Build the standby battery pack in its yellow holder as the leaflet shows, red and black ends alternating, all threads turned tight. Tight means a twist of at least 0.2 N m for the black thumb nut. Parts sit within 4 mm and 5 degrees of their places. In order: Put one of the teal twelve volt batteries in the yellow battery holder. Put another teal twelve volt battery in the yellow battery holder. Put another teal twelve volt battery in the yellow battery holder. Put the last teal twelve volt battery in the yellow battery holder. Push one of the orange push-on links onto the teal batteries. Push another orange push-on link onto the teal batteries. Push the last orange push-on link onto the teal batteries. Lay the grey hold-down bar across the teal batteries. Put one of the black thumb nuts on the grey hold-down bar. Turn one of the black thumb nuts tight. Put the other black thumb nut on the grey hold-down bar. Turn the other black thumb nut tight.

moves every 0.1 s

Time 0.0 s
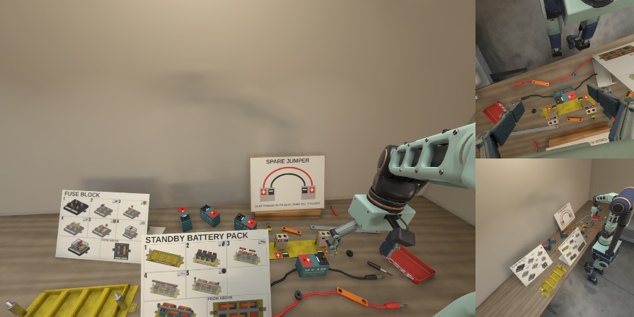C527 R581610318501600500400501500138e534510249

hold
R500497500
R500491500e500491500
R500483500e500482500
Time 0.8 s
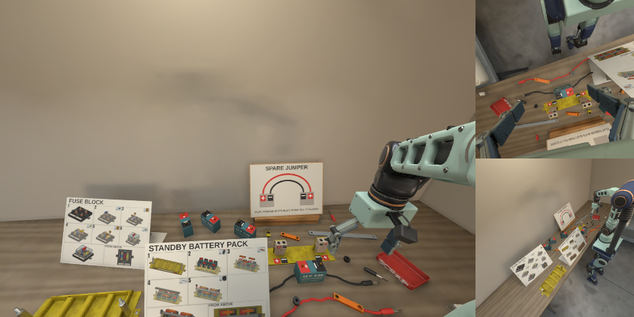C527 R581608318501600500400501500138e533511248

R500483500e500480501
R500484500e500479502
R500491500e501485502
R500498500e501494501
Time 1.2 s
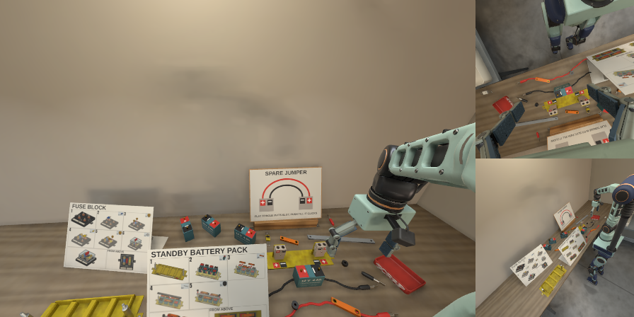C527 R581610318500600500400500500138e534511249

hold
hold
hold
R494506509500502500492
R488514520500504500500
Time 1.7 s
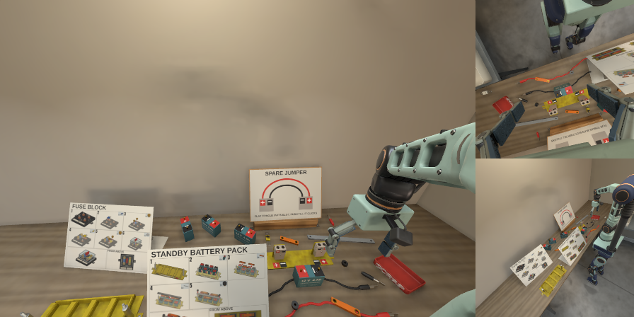C527 R580610318501600500400501500138e534510250

R482521529500505500500
R478524534500506500500
R475526536500507500500
R473526537501507500500
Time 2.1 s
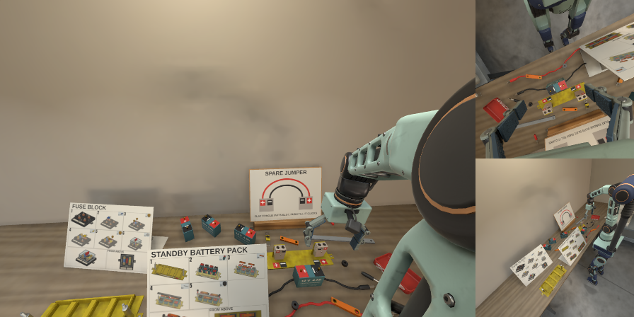C527 R570621333501600499401501510130e535511264

R472526535501507500500
R470526535501507500500
R468526535501507501500
R468525533501507501500
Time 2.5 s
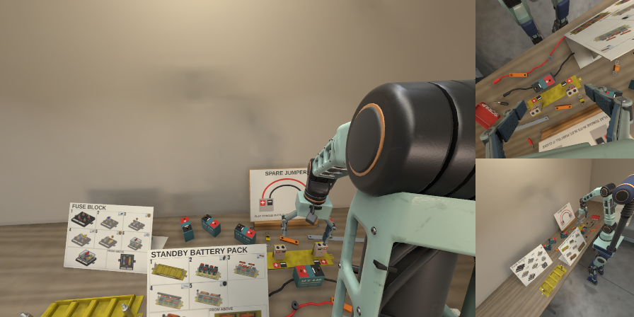C527 R557633349500600499402501521130e534514280

R468524532502507500500
R466525532502507500500
R465525532501507500500
R466525532501507500500
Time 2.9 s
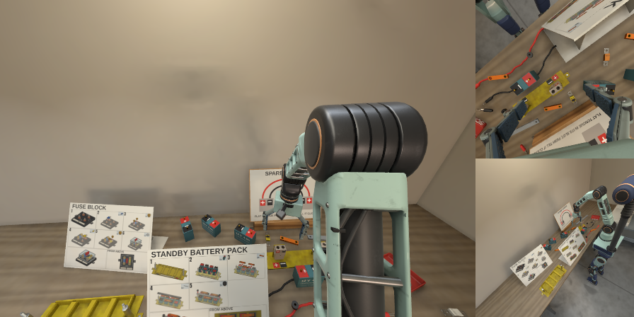C527 R542644363501600499405501532130e530520295

R467524532501507501500
R466524532501507501500
R467523532501506500500
R466523533501506500500
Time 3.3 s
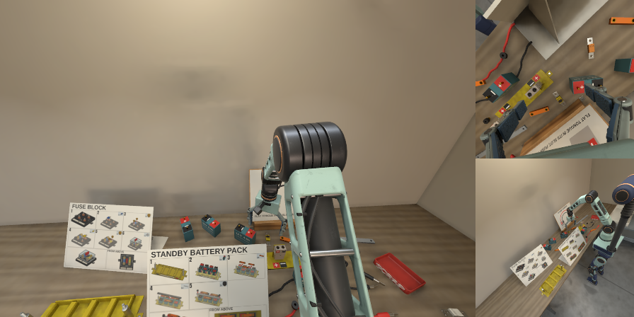C527 R528655377501600499409501541130e523530309

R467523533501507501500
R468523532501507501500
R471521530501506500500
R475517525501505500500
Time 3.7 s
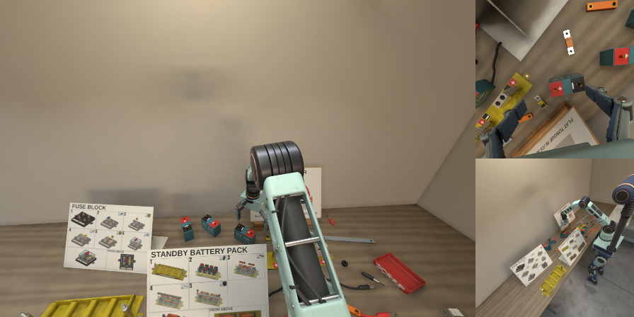C527 R513665391501600499414501551130e515543321

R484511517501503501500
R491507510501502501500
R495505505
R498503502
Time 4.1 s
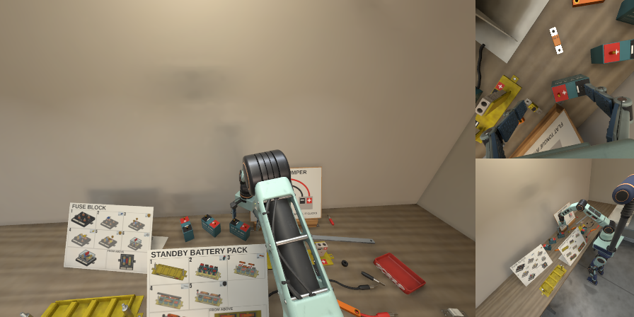C527 R508669397500600500416500554130e512549325

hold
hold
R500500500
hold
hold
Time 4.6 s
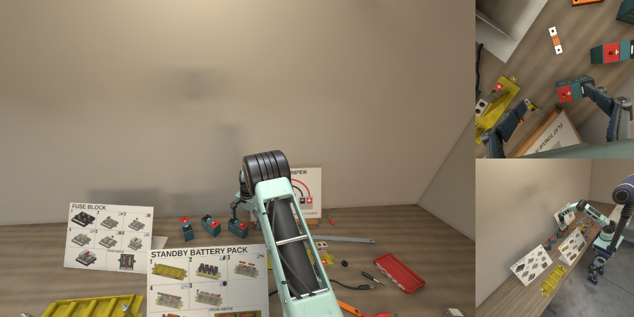C527 R508670397500600500416500554130e513549325

R494500509
R487500518500501500500
R482501524
R483501523
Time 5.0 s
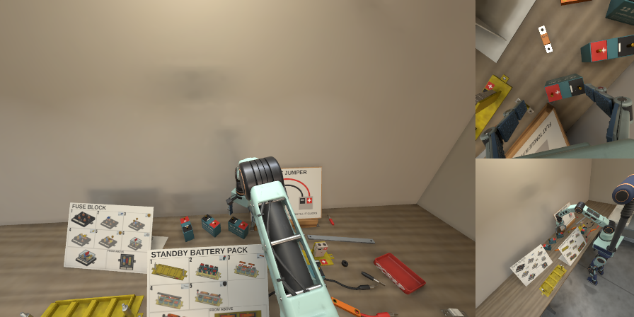C527 R502670405500600500416500554130e510555328

R488501517
R493500511
R496500506
R497500504
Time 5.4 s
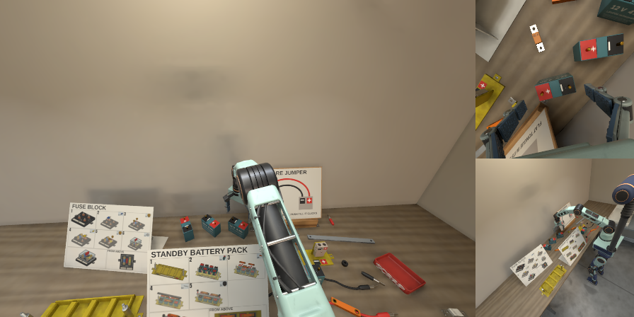C527 R499670409500600500416500554130e509561331

hold
hold
hold
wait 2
R500512500
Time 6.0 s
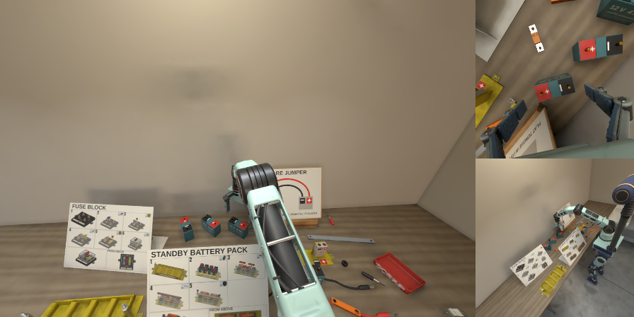C527 R499670409500600500416500554130e509561331

R500526501
R500534501
R501532500
R501523500
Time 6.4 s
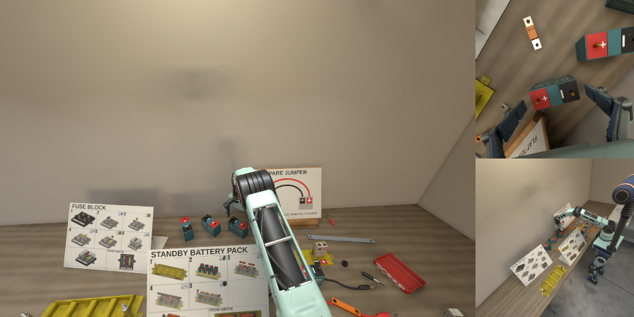C527 R499683409500600500416500554130e508568334

R500515500
R500509500
R500504500
hold
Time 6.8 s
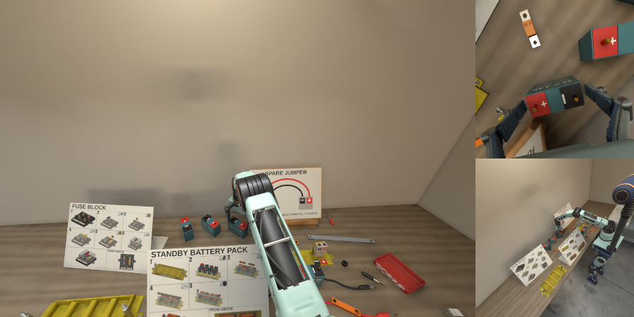C527 R499687409500600500416500554130e508571335

R500501500500500500468
hold
R500500500
hold
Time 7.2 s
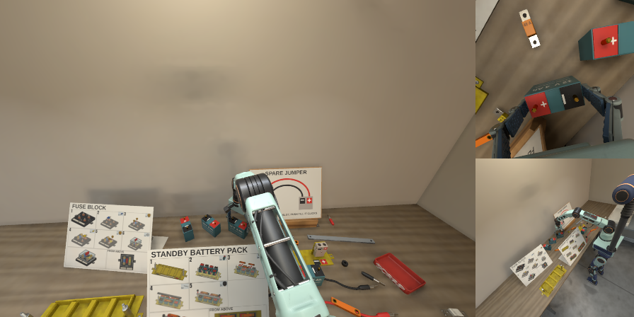C527 R499688409500600500416500554117e508571335

hold
hold
hold
hold
R500487500500499500500
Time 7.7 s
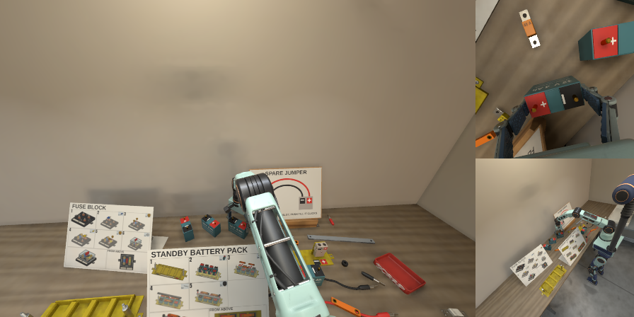C527 R499687409500600500416500554109e508571335

R500473500500497500500
R499456501500494500500
R500446499500493500500
R500443500500492500500
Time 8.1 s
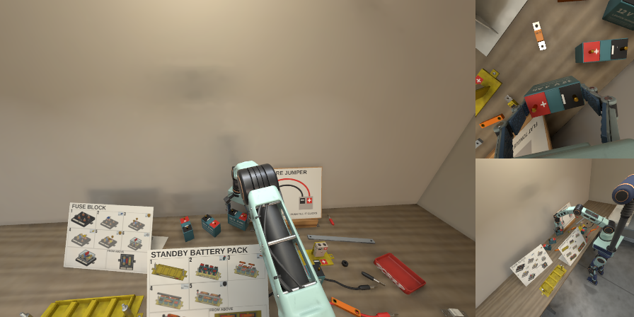C527 R499669409500600500411500547109e510562331

R500444497500491500500
R501455483500486500500
R502468466500480500500
R502479453500477500500
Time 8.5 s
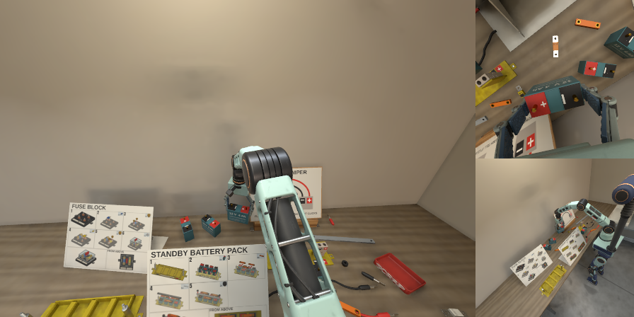C527 R500652400500600501403500523109e512546322

R503486449500476499500
R503491451499477499500
R503492459498480500500
R502494471498486500500
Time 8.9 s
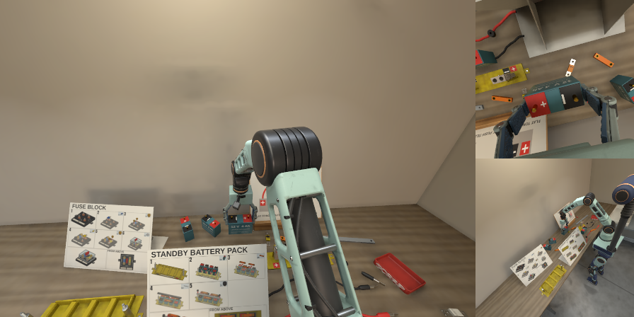C527 R501649381500600501400500493109e516531308

R501495483499492500500
R500497492
R501497496500498500500
R501498498
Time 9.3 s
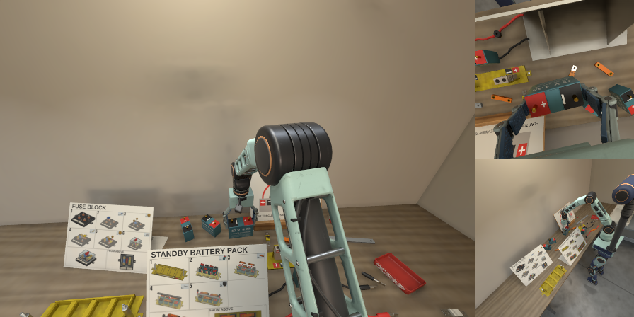C527 R501648376500600500401500484109e517528305

hold
hold
B500501500
B501505501
B503510502
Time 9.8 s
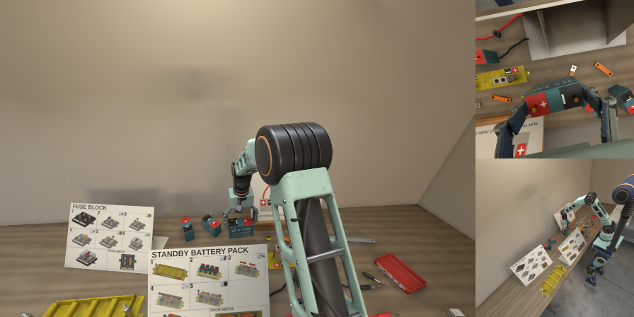C527 R501648376500600500401500484109e518528305

B504515502
B505520503
B506524504
B507528505
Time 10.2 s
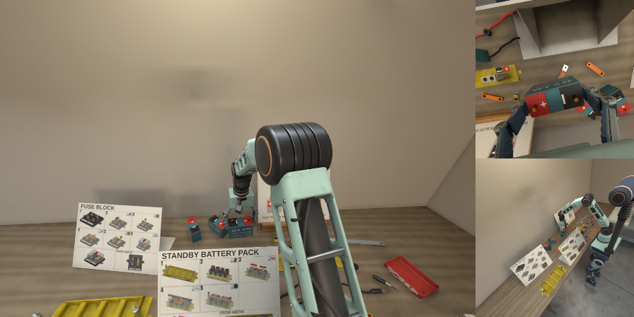C527 R501648376500600500401500485109e519528304

B508531505
B508534505
B508535506
B509535506
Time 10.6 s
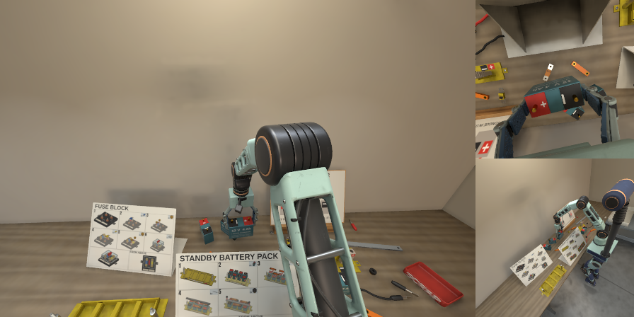C527 R501648376500600500401500485109e517528305

B509536506
B509535506
B509534506
B508532505
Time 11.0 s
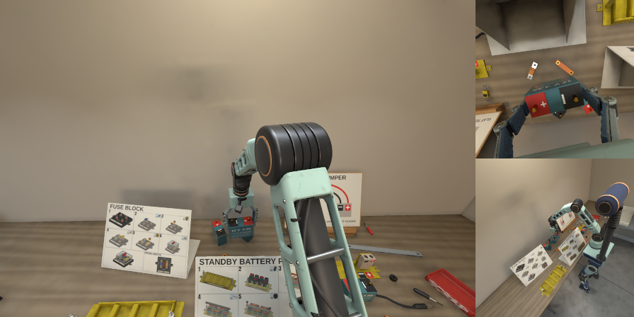C527 R501648376500600500401500485109e519528304

B507530505
B506526504
B506522504
B505517503
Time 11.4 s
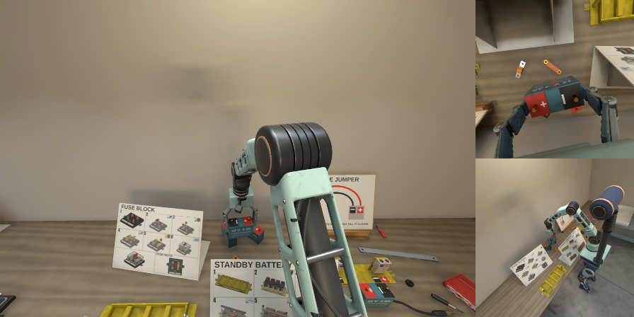C527 R501648376500600500401500485109e518528305

B503512502
B501508501
hold
hold
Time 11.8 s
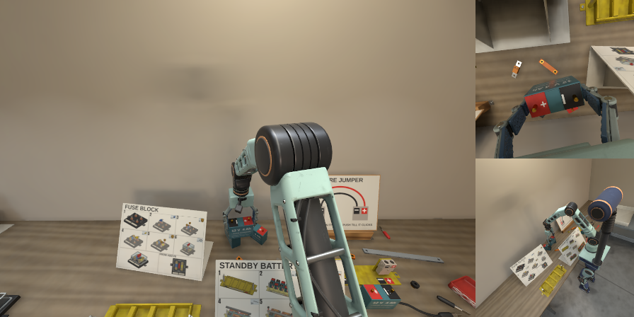C527 R501648376500600500401500485109e517528305

hold
hold
hold
R490499490500495500500
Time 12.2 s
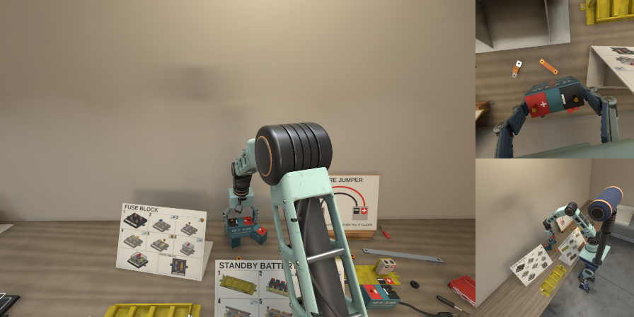C527 R501648376500600500401500484109e517528305

R480499480500489500500
R469499471500483500500
R463500465500480500500
R461501462500479500500
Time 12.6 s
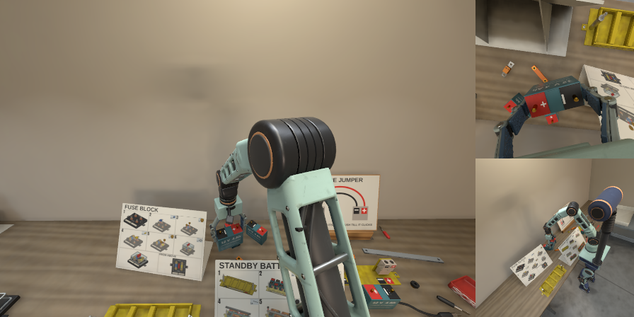C527 R487649363500600501409501458109e515525299

R460501462499479500500
R461500463499479500500
R461501464499479500500
R460501462500478501500
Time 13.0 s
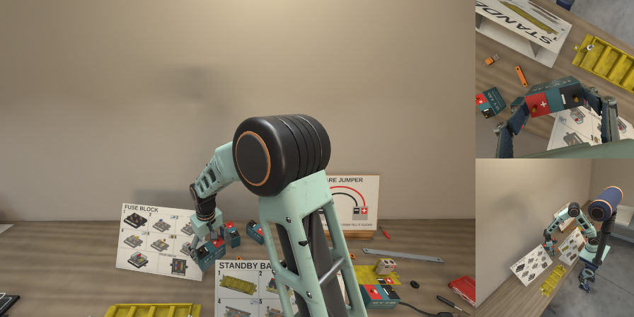C527 R469650346500600500428500431109e510523293

R460500462500478501500
R462500463500479500500
R461501463499479500500
R461501463499479500500
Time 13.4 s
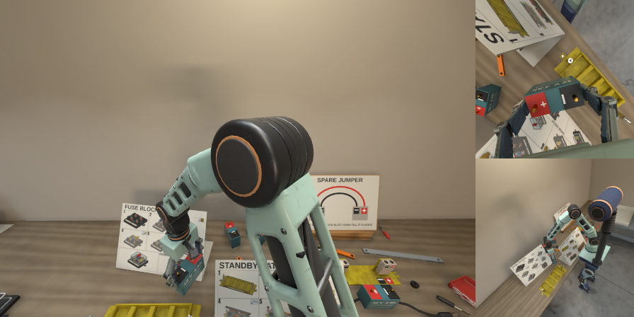C527 R451651330500600500455500411109e504523290

R460500463500479500500
R460500463500478501500
R462502463499479501500
R466505468499481501500
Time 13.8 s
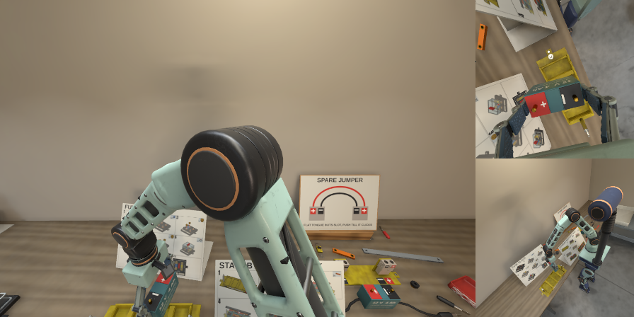C527 R434653313500600500486500401109e497525288

R472509474500484501500
R484511485500489501500
R494511494500494500500
R499507500
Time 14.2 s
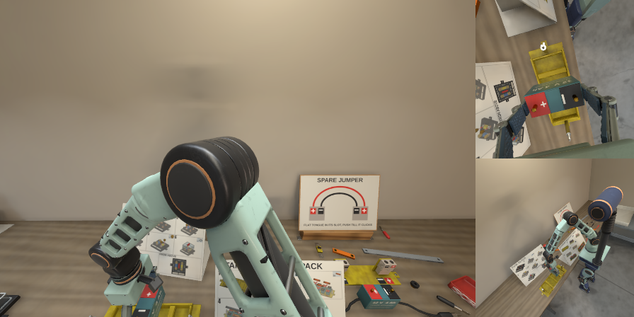C527 R427658308500600500501500400109e490529289

R501503500
hold
hold
hold
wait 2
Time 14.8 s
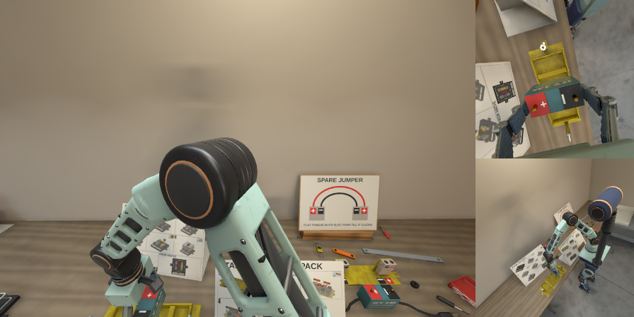C527 R428659308500600500500500400109e490529289

R498511501
R496526502500499500500
R497540501
R497544500500500500500
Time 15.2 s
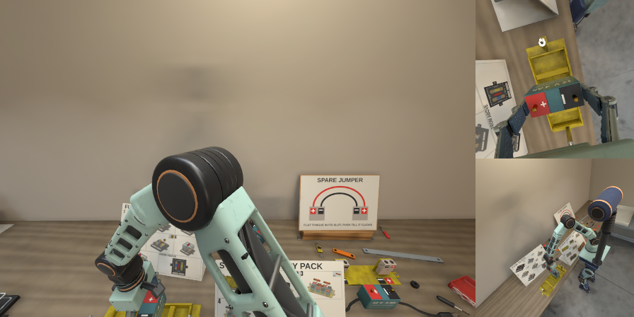C527 R426670308501600500501500400109e484535293

R499537500
R500524500
R501515500
R500511500
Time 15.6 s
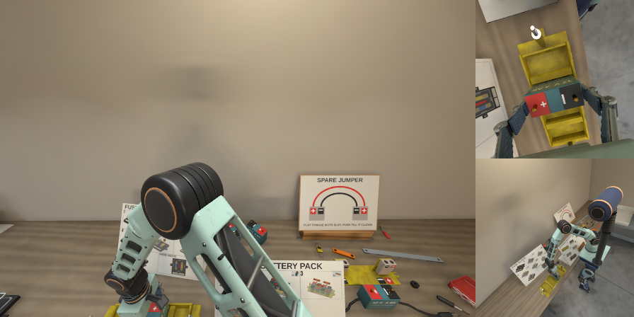C527 R426683308501600500501500400109e477543296

R500508500
R500503500
R500500500
hold
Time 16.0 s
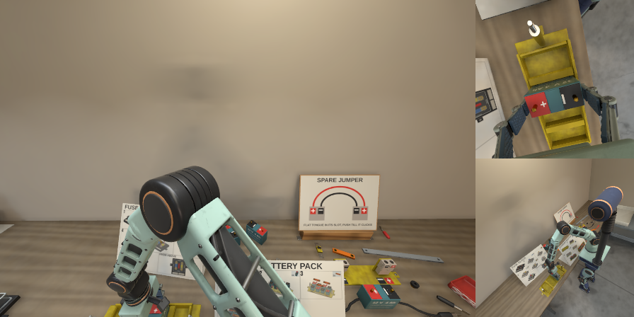C527 R426686308501600500501500400109e476544297

hold
R500501500500500500520
hold
hold
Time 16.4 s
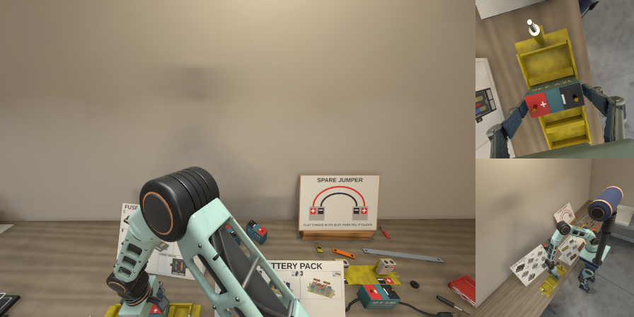C527 R426686308501600499501499400127e475545297

hold
hold
hold
R502493502
R504482504501498500500
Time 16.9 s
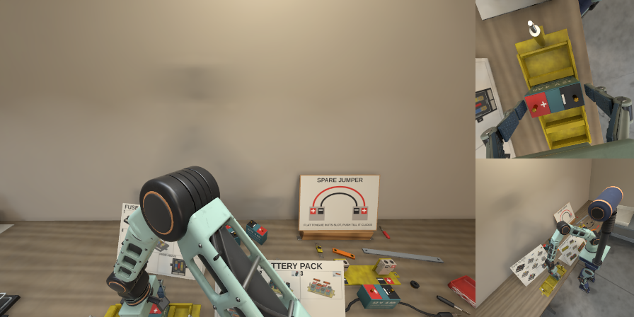C527 R426685309501600500501500400129e476544297

R507469506501497500500
R510458508501496500500
R510451510500495500500
R511450510500495500500
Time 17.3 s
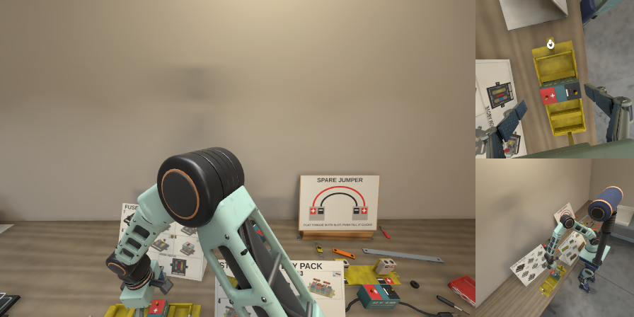C527 R430668312500600501507501400129e487533294

R511450512500494500500
R513451513500494499500
R517454516500494499500
R521460521500494499500
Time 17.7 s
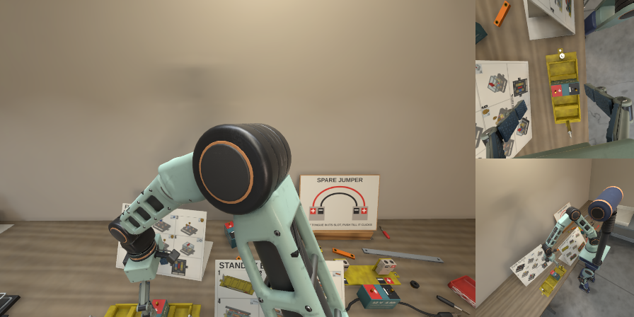C527 R436646318500600502516502401129e501523289

R526467527500494499500
R531475533499493499500
R535482535499493500500
R536486536499494500500
